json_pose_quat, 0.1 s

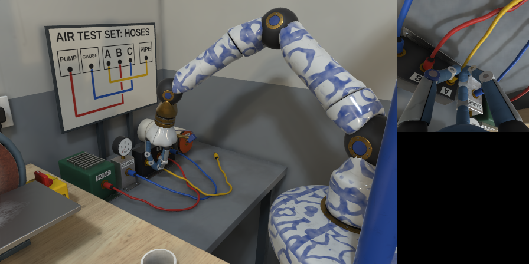R 565 265 54, 21 10 -97, -53 85 -2, 0, tips 0 -13 147, 6 3 147, -3 2 148. Base. Camera -265 607 506, 80 -48 -36, -51 -86 1
{"arm": {"position": [0.565, 0.265, 0.054], "rotation": [0.114, -0.277, 0.954, 0.021], "gripper": 0.000, "thumb": [0.000, -0.013, 0.147], "index": [0.006, 0.003, 0.147], "middle": [-0.003, 0.002, 0.148]}, "base": [0.000, 0.000, 0.000]}

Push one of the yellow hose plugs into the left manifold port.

{"arm": {"position": [0.564, 0.265, 0.054], "gripper": 0.055, "thumb": [0.000, 0.023, 0.121], "index": [-0.035, -0.020, 0.101], "middle": [0.038, -0.022, 0.099]}}
